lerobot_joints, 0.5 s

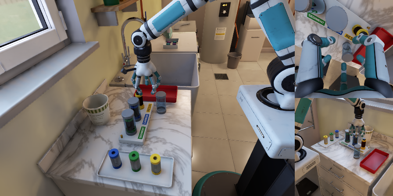R joints 16 26 98 0 56 106, 585 -148 195, -1 0 -100, -52 -86 1, 80, tips 0 -48 146, 46 -15 146, 28 39 146, -28 39 146, -45 -15 146. Torso joints 846. Base. Camera 479 557 650, 12 -80 -59, -99 -9 -8
{"j1.pos": 15.7, "j2.pos": 25.6, "j3.pos": 98.3, "j4.pos": -0.2, "j5.pos": 56.4, "j6.pos": 105.6, "grip.pos": 51, "thumb_x.pos": 0.0, "thumb_y.pos": -48.2, "thumb_z.pos": 146.2, "index_x.pos": 45.7, "index_y.pos": -14.8, "index_z.pos": 146.2, "middle_x.pos": 28.1, "middle_y.pos": 38.7, "middle_z.pos": 146.3, "ring_x.pos": -28.4, "ring_y.pos": 38.7, "ring_z.pos": 146.1, "little_x.pos": -45.3, "little_y.pos": -14.6, "little_z.pos": 145.9, "t1.pos": 846.5, "forward.pos": 0.0, "left.pos": 0.0, "turn_left.pos": 0.0}

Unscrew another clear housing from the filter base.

{"j1.pos": 10.3, "j2.pos": 32.1, "j3.pos": 88.1, "j4.pos": 0.0, "j5.pos": 59.6, "j6.pos": 161.8, "grip.pos": 51, "thumb_x.pos": 0.0, "thumb_y.pos": -48.2, "thumb_z.pos": 146.2, "index_x.pos": 45.8, "index_y.pos": -15.0, "index_z.pos": 146.1, "middle_x.pos": 28.1, "middle_y.pos": 38.6, "middle_z.pos": 146.4, "ring_x.pos": -28.6, "ring_y.pos": 38.9, "ring_z.pos": 146.1, "little_x.pos": -45.5, "little_y.pos": -14.8, "little_z.pos": 145.9, "t1.pos": 846.5, "forward.pos": -0.1, "left.pos": 0.0, "turn_left.pos": 0.0}
